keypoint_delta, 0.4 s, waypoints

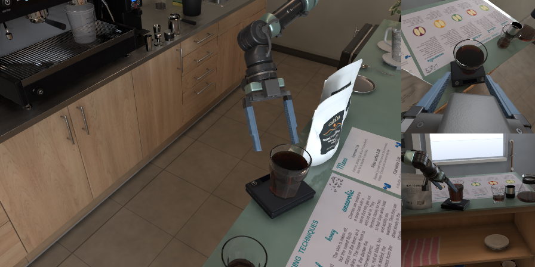R 170 489 590, 20 74 -65, -96 0 -29, 80. Camera 604, 0 62 79, 100 -1 0

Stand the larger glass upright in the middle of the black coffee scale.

R494448515494517521494518521
